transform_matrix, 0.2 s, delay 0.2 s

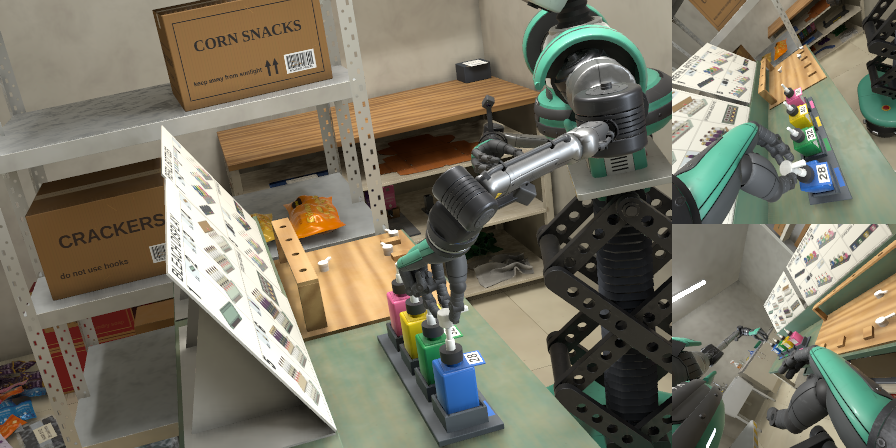R 197 -5 183, -59 80 -1, 80 59 -1, 51, tips 15 14 124, 24 80 126, 6 80 125, -10 40 66, -21 39 60. L 303 680 189, 0 0 -100, -59 81 0, 15, tips 15 -29 124, 24 -57 126, 6 -61 125, -10 -42 56, -22 -41 51. Base. Camera 200 1676 707, 22 -91 -34, -97 -17 -17
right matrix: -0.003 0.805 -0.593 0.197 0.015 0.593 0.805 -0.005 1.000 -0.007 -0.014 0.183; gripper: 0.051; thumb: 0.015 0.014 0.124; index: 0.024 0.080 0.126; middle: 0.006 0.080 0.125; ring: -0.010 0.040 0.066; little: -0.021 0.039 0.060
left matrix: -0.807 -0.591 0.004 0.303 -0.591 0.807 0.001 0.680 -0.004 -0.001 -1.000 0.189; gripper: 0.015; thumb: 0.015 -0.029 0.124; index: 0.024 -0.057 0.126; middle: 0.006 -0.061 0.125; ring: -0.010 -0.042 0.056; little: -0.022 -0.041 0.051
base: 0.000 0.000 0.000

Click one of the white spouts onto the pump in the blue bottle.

right matrix: -0.003 0.805 -0.593 0.197 0.015 0.593 0.805 -0.005 1.000 -0.006 -0.014 0.183; thumb: 0.015 0.013 0.124; middle: 0.006 0.079 0.125
left matrix: -0.815 -0.579 0.019 0.303 -0.579 0.815 0.011 0.679 -0.021 -0.002 -1.000 0.178; gripper: 0.000; thumb: 0.017 -0.043 0.120; index: 0.023 -0.051 0.123; middle: 0.005 -0.054 0.122; ring: -0.010 -0.043 0.056; little: -0.021 -0.041 0.051
